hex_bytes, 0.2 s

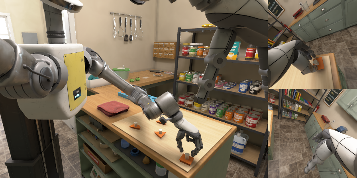R 166 80 240, 0 100 0, 100 0 -1, 104, tips 9 -10 133, 25 112 135, 7 113 135, -11 113 131. L 236 455 587, 0 100 0, -93 0 37, 30, tips 15 -27 134, 26 -73 136, 6 -74 135, -11 -43 71. Base. Camera 515, 0 28 96, 100 0 0

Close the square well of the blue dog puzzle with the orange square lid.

8008008008008008000008008008008008008008008008008008008007F58058A6800800800C8D8077E380080083380080082C800800800800800800800
